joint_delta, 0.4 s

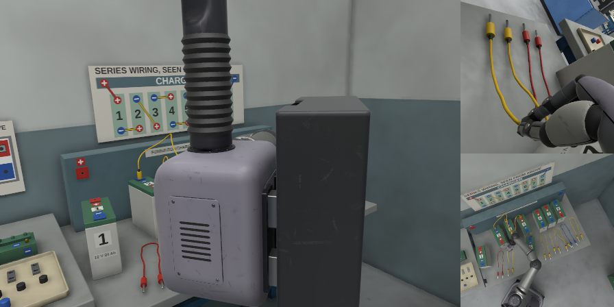R joints 103 97 64 79 -52 -83 -102, 335 -454 80, -1 0 -100, 19 98 0, 0, tips 14 34 105, 15 42 105, 5 38 53, -8 36 47. Torso joints 705. Base. Camera -119 422 503, 31 -92 -22, -95 -31 -4

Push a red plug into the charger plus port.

R492502485513505525494513t499483499i498521501m500499506r500498506 B500500500
